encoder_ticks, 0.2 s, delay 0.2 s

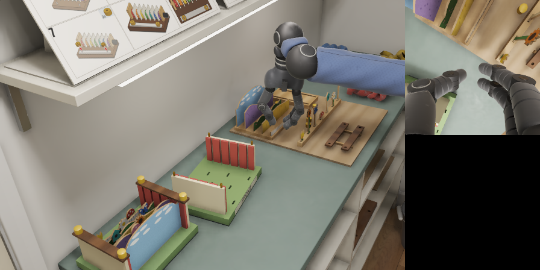R joints 14 29 17 83 61 -113 116, 637 -766 934, 5 -5 -100, -95 32 -7, 20, tips 0 -22 177, 15 20 178, -15 20 178. Torso joints 943. Base. Camera 1037 319 1595, -12 -84 -52, -98 19 -7
2202,2373,2247,2998,2741,760,3367,20,0,-22,177,15,20,178,-15,20,178,943,0,0,2048

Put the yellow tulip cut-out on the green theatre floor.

2144,2354,2327,3046,2630,732,3685,20,0,-22,177,15,20,178,-15,21,178,943,0,0,2048
